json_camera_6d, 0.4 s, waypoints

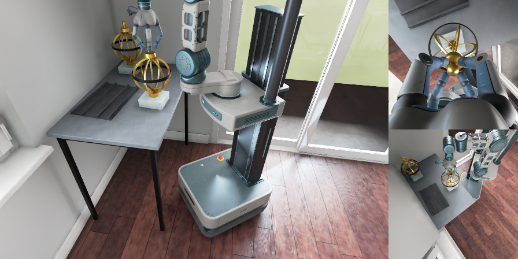R -215 -399 1113, -1 79 62, 97 -14 20, 35, tips 0 -27 158, 27 0 158, 0 27 158, -27 0 158. Base. Camera 1457, 2 -78 -62
{"arm": {"position": [-0.215, -0.399, 1.113], "rotation": [-0.245, -0.603, 0.759, 0.969, -0.141, 0.201], "gripper": 0.035, "thumb": [0.000, -0.027, 0.158], "index": [0.027, 0.000, 0.158], "middle": [0.000, 0.027, 0.158], "ring": [-0.027, 0.000, 0.158]}, "base": [0.000, 0.000, 0.000]}

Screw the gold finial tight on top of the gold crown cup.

{"arm": {"position": [-0.215, -0.399, 1.113], "rotation": [-0.926, -0.245, 0.286, 0.376, -0.572, 0.729], "gripper": 0.035, "thumb": [0.000, -0.027, 0.158], "index": [0.027, 0.000, 0.158], "middle": [0.000, 0.027, 0.158], "ring": [-0.027, 0.000, 0.158]}, "base": [0.000, 0.000, 0.000]}
